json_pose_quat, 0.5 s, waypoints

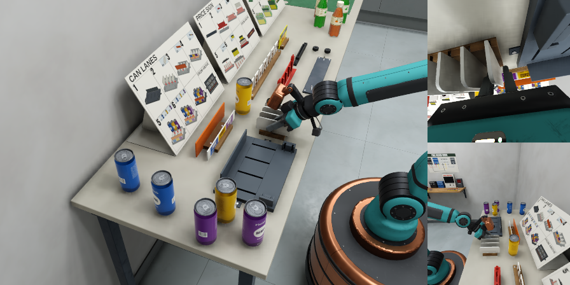R 517 -139 44, 66 -27 -71, 38 92 0, 20. Camera 695 858 861, 2 -74 -67, -100 -2 -1
{"arm": {"position": [0.517, -0.139, 0.044], "rotation": [0.377, 0.179, 0.906, -0.075], "gripper": 0.020}}

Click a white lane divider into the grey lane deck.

{"arm": {"position": [0.517, -0.139, 0.045], "rotation": [0.380, 0.179, 0.904, -0.076], "gripper": 0.000}}
